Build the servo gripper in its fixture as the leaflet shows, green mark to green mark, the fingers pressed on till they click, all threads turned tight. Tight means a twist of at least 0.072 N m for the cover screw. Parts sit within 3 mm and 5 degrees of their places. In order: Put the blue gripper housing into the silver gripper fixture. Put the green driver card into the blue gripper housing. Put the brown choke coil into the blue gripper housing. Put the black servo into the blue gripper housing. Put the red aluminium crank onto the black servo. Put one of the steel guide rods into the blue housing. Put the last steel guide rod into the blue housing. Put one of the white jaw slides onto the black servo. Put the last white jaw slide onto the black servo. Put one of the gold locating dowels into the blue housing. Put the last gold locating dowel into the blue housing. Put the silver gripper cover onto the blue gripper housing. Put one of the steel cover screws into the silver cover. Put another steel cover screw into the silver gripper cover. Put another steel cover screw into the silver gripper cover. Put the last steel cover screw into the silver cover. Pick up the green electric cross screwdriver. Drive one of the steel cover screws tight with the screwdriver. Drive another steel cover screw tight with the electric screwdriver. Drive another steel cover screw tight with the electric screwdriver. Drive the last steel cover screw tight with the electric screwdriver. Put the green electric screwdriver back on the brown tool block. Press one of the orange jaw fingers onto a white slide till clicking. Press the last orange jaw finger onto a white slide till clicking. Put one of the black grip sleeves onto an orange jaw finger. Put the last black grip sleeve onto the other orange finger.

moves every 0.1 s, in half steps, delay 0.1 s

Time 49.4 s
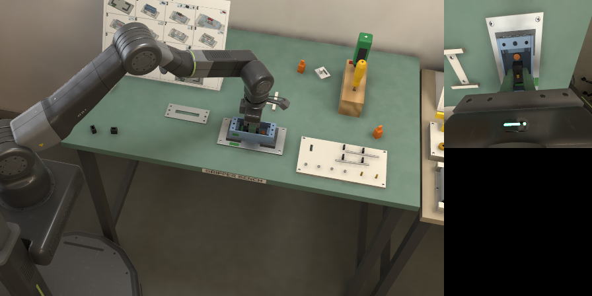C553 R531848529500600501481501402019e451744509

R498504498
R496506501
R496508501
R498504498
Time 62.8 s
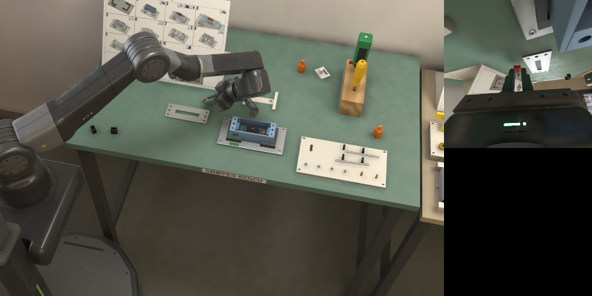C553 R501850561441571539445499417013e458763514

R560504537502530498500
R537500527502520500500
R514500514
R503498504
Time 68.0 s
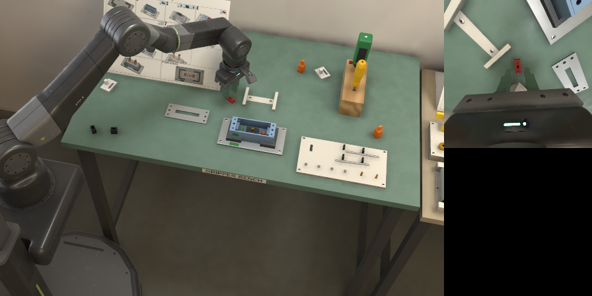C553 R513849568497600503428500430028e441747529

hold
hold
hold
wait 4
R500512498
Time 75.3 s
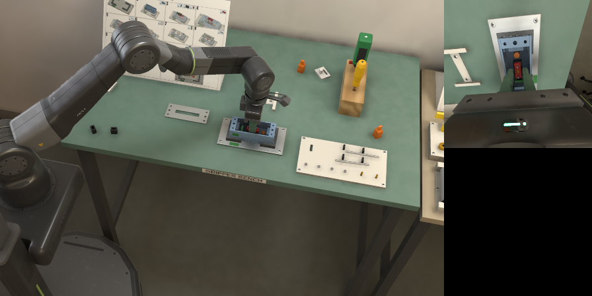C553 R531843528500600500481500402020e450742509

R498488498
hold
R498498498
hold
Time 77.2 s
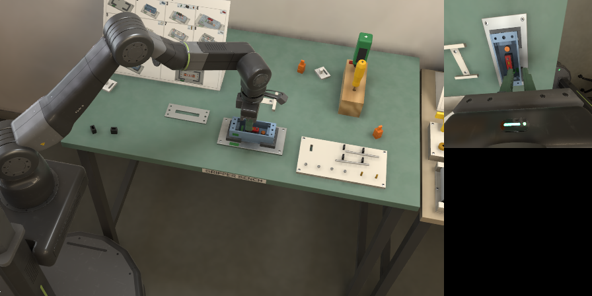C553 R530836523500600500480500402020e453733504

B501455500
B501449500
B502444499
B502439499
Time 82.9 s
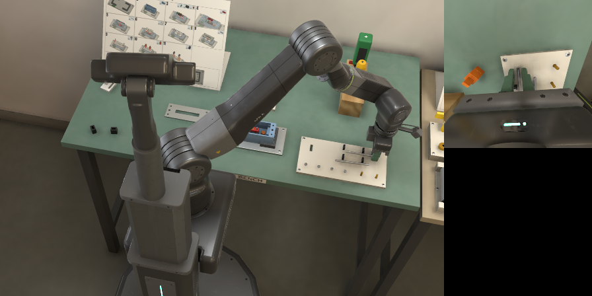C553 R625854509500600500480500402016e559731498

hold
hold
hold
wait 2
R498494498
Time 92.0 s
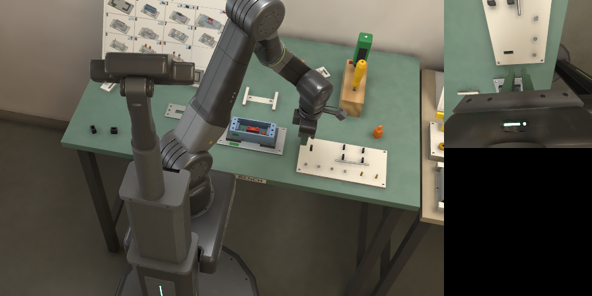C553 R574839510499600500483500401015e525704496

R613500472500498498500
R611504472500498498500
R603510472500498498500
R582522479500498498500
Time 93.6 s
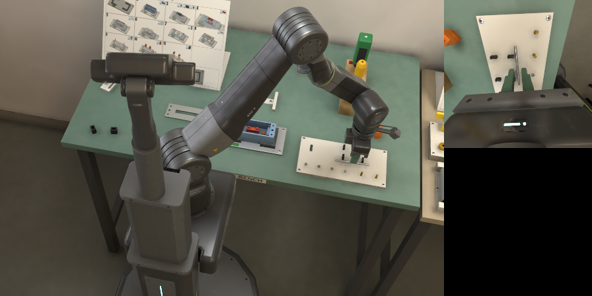C553 R607848502500600500485500401015e549719495

R499528504500498500500
R498522502
R498512500
hold
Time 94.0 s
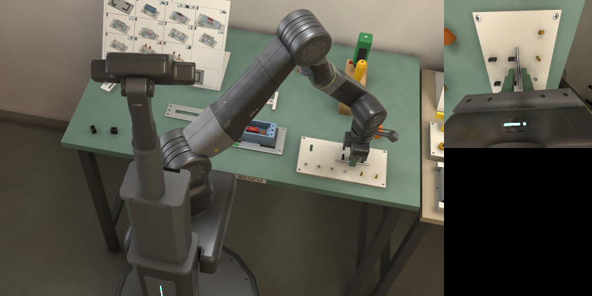C553 R607854503500600500487500401015e551722496

hold
R498498500500500500485
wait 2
R498500498
hold
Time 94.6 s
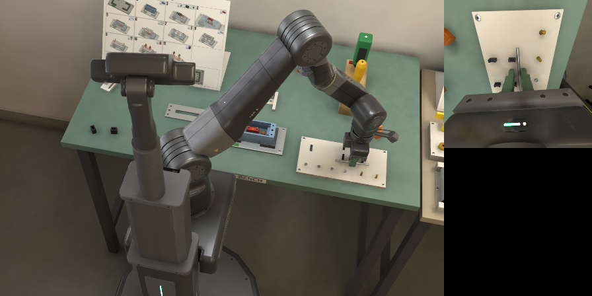C553 R607854503500600500487500401005e551722496

hold
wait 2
R498496500
R496478501
R488458504500498498500
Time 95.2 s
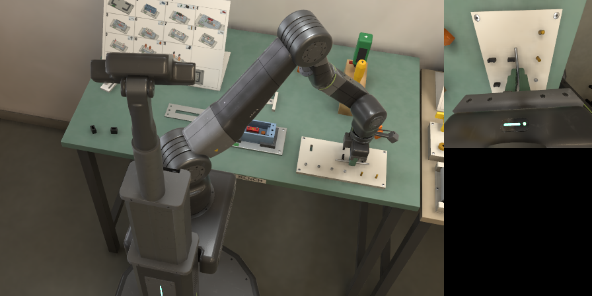C553 R607853503500600500486500401005e550721496

R458448517500490498500
R424452532500482500500
R412468558500476502500
R416488584500472502500
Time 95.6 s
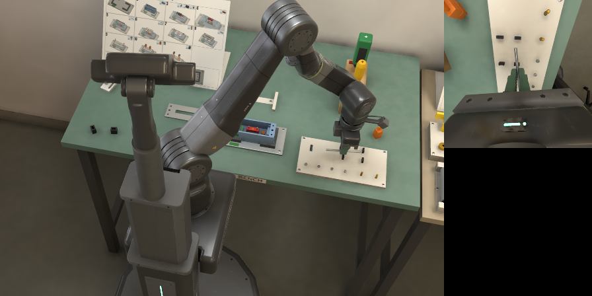C553 R594843510501600500498500400005e538712498

R432500606500468502500
R448500618500468500500
R459500624500468500500
R463506623502468500500
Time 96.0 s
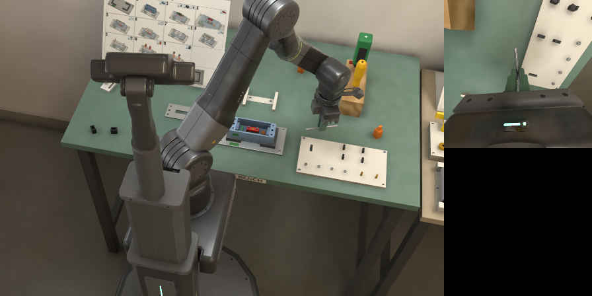C553 R582843535500600499522499402005e530712510

R469522610502472502500
R474540589502478502500
R484548555502486500500
R492548524502494500500
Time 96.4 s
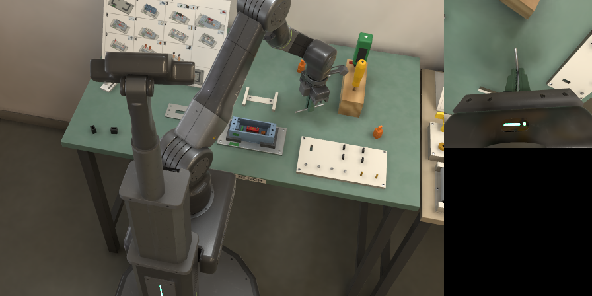C553 R577851554500600500538500407005e529720522

R497536505
R500522500500500500500
R500508498
hold
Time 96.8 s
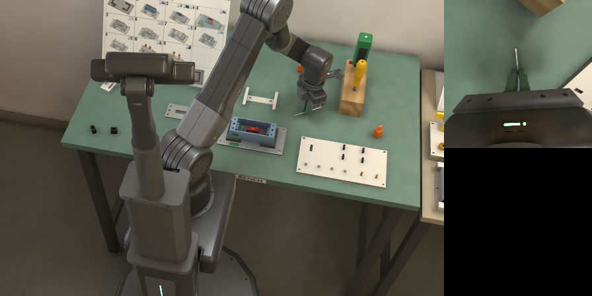C553 R577857555500600500538500408005e531723525

hold
hold
R498500498500500500510
hold
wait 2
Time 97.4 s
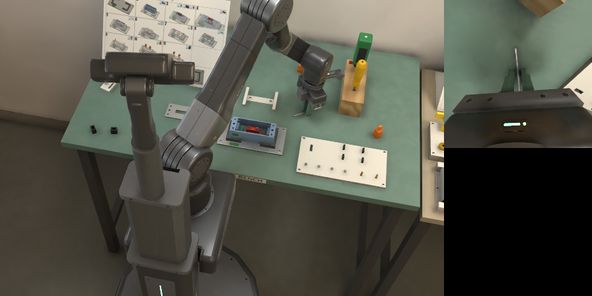C553 R577857555500600500538500408015e531723525

R498498498
R498486498
R498472498
R498468498
R498474498
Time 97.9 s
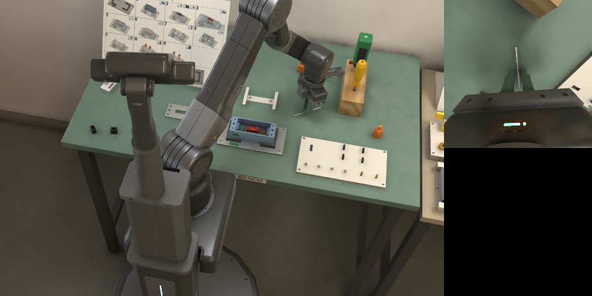C553 R577852555500600500538500408015e529721523

hold
hold
hold
R478498489
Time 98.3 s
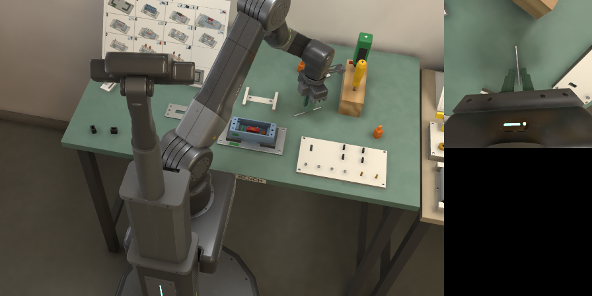C553 R577851555500600500538500408015e529720523

R458498480
R454496481
R463498486
R478500489
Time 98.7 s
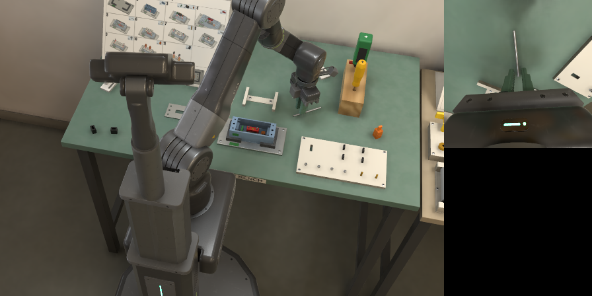C553 R569851552500600500538500408015e525716522

R493498495
hold
hold
R498498498
hold
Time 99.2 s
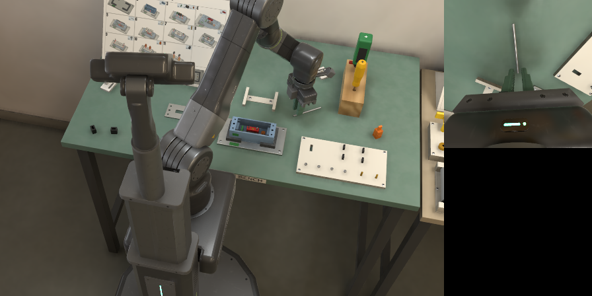C553 R568851551500600500538500408015e524716521

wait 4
R496498499
hold
hold
hold
R500510498
R500522500502500498500
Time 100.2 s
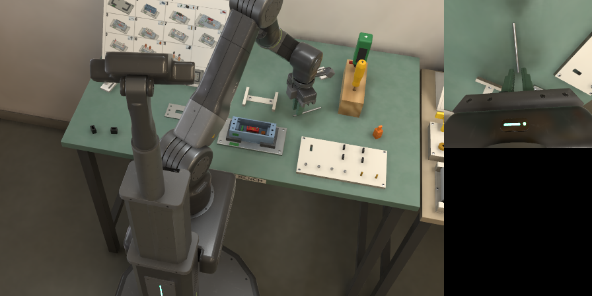C553 R568851551500600500538500408015e525717522

R500526500
R500522498
R500512498
hold
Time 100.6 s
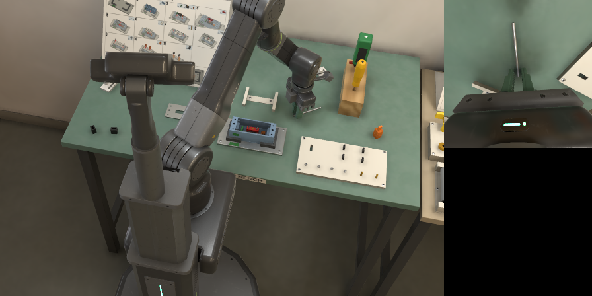C553 R568856551500600500538500408015e526719524

hold
R498498498500500500485
hold
hold
hold
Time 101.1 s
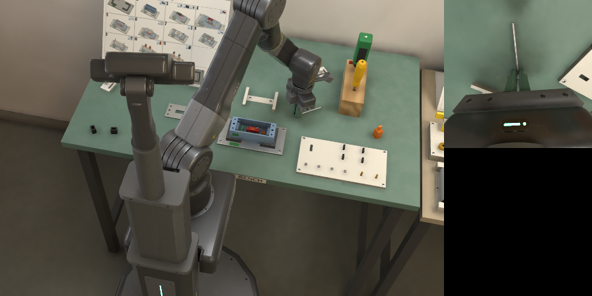C553 R568856551500600500538500408005e526719524

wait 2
R498496498
R496478499
R491454495500502500500
R467432485500508500500
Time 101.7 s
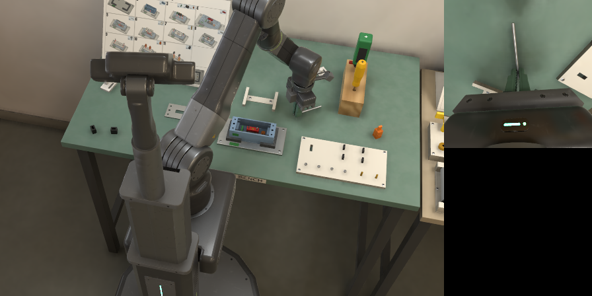C553 R568852551500600500538500407005e524716522

R437426473498516502500
R407446460499526504500
R387474451499532506500
R378492446499534506500
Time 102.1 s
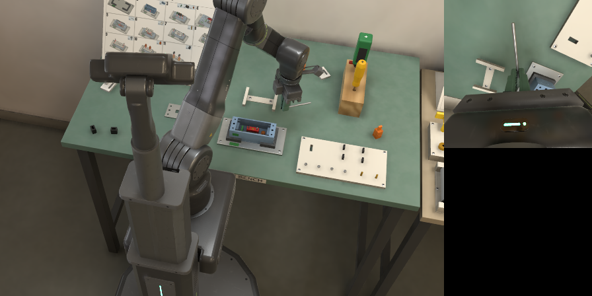C553 R550841544498600500521500402005e511705512

R380498448499534506500
R393500452499530506500
R411500459499524504500
R435500472501518504500
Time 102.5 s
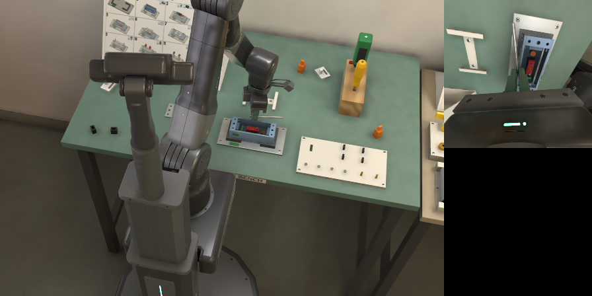C553 R527841534495600500499500400005e500699506

R459498482500512502500
R480498491500506502500
R493500497
hold
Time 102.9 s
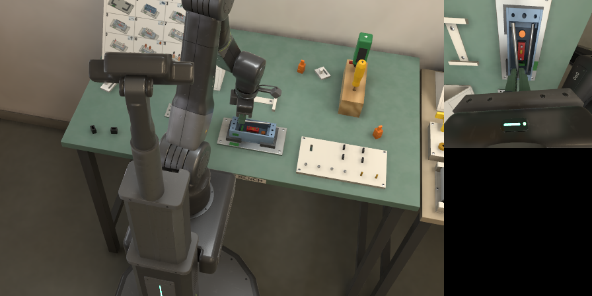C553 R521841532494600501493500400005e497698505

hold
hold
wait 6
R500506500500502500500
R500512500
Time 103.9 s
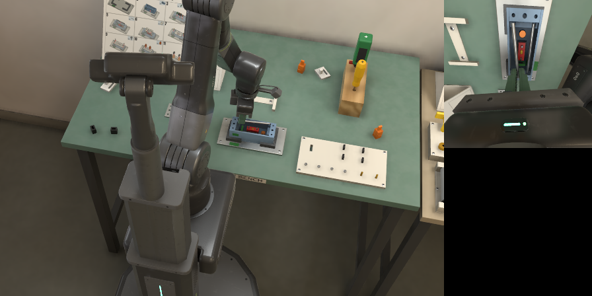C553 R522841532494600501493500400005e497698506

R500514500
R500514498
R500512498
R500512498
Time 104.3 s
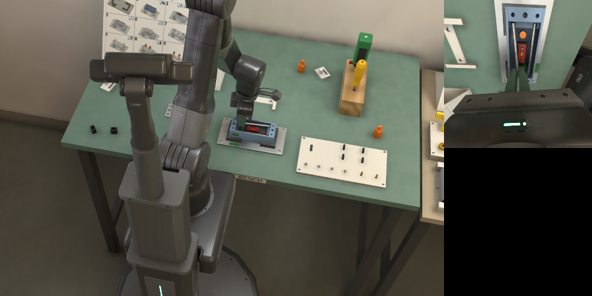C553 R522844532494600501493500400005e499700509

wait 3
R500500500500500500510
R500500500500500500507
hold
hold
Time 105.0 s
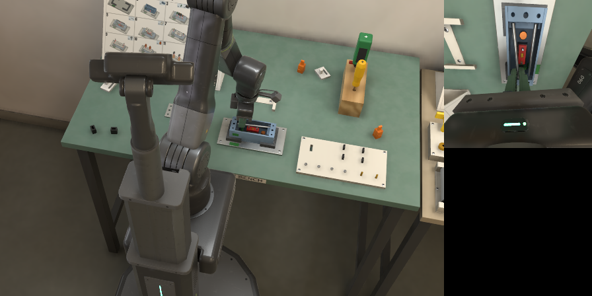C553 R522845532494600501493500400005e499701510

hold
hold
R498498498
R498488498
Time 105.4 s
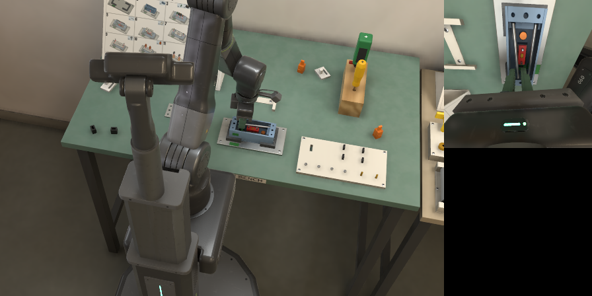C553 R522845532494600501493500400012e499701510

R500478498
R500482498
hold
hold
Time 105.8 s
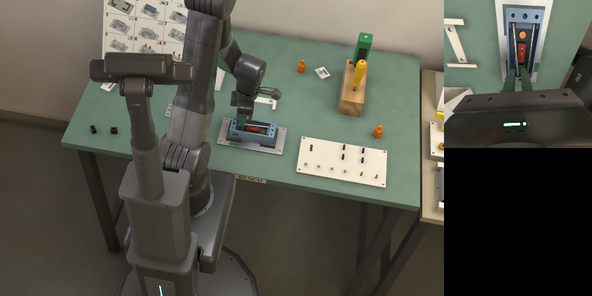C553 R522842532494600501493500400012e498699507

hold
R503500504499508496520
R507498509499516492500
R508498511498518490500
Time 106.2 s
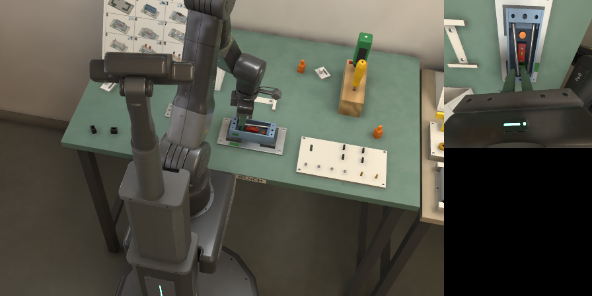C553 R522842532495600501489500401012e497699507

R507498509499514492500
R503498504499508496500
R500500500
R500510498
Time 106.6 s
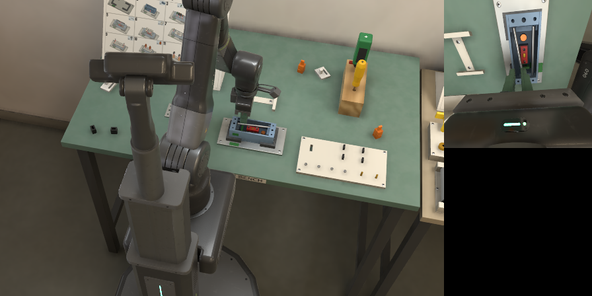C553 R524842534500600500480500402030e496699508

R500520500
R501518506
R502510510
R502504514
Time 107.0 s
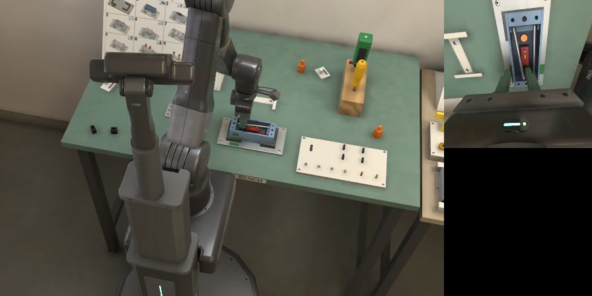C553 R524846535500600500480500402032e498701512

R502500512
R501498506
hold
hold
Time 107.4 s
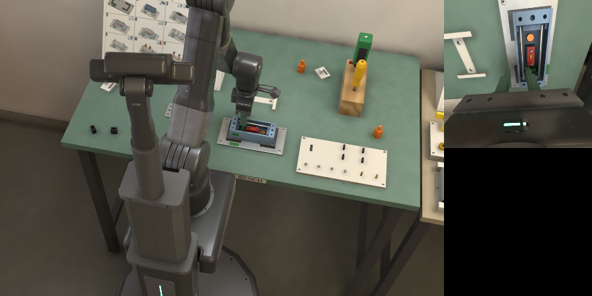C553 R524846537500600500480500402032e498702513

R498486498
R497472496
R499468496
R500472498
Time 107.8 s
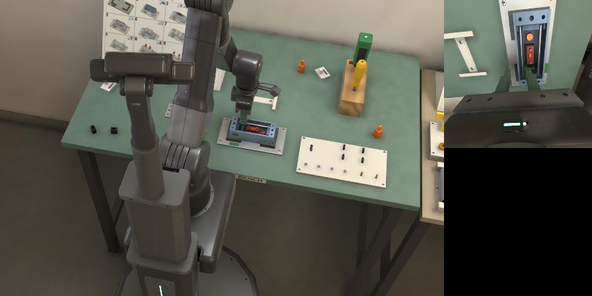C553 R524842537500600500480500402032e496699508

R500484500
hold
hold
R514500512500496500492
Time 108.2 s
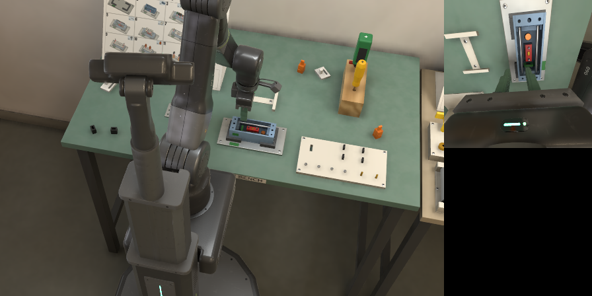C553 R524839537500600500480500402032e496698506

R530502526500492500500
R550506547500486500500
R567508562500482500500
R580508572500478500500
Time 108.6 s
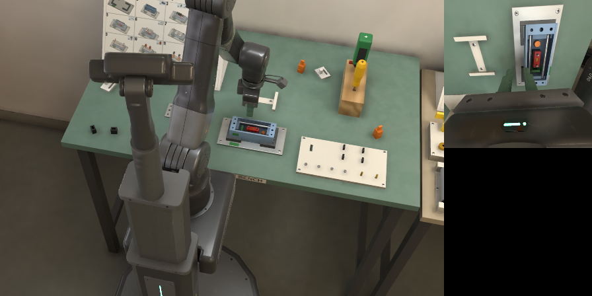C553 R532840544500600500488500401024e502702512

R587508577500476498500
R587508579500476498500
R585508580502476500500
R585508580502476500500
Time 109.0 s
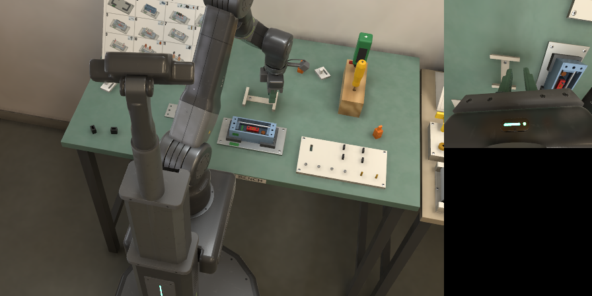C553 R551842561500600499506499400024e512711523

R587508579502476498500
R587508579500476498500
R585508578500476500500
R585508578502476500500
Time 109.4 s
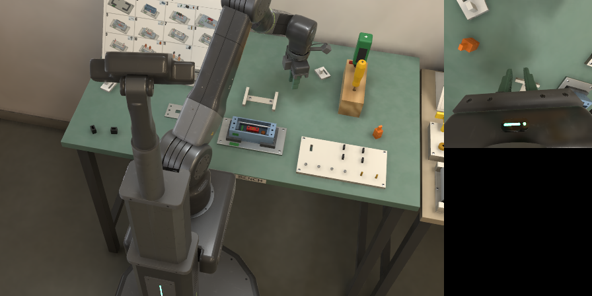C553 R570844579500600499524499403024e523724533

R581508576502478498500
R571506566502480498500
R557504554502484500500
R540502538502488500500
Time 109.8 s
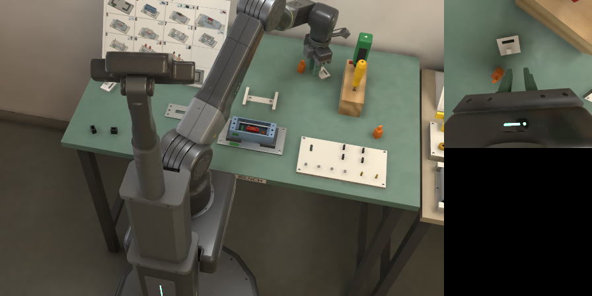C553 R587846594500600500539500408024e532739540

R526502524500492498500
R512498510
hold
R498498498502500500500
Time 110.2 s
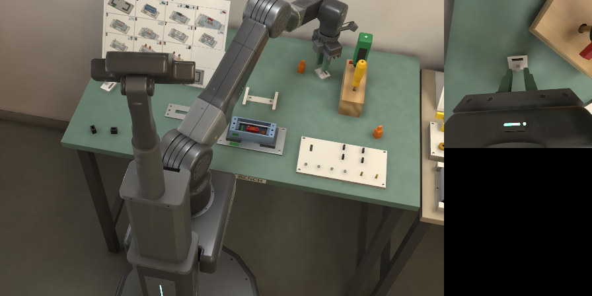C553 R592847599500600499543499410024e533743542

hold
hold
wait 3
R498496498
hold
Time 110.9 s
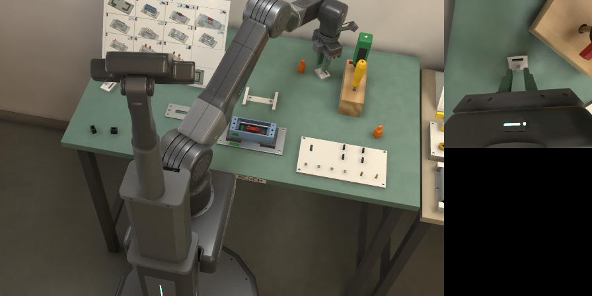C553 R592847599500600500543500410024e533743542

R496496499
hold
hold
hold
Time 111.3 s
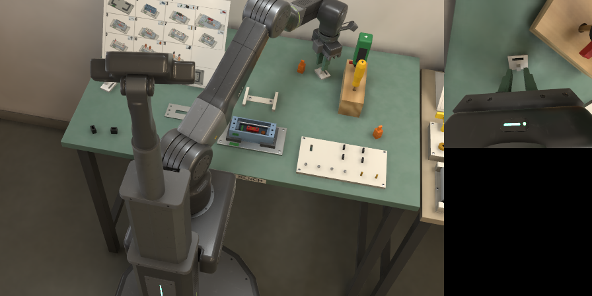C553 R592847599500600500543500410024e533743542

R500512498
R502528498
R500532498
R498526498
R498514498
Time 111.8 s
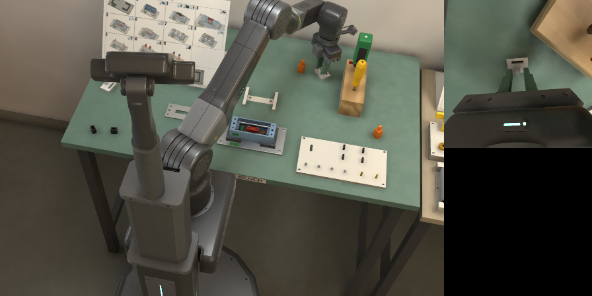C553 R592852599500600500543500410024e534746543

hold
R498498498
hold
R498498498500500500476
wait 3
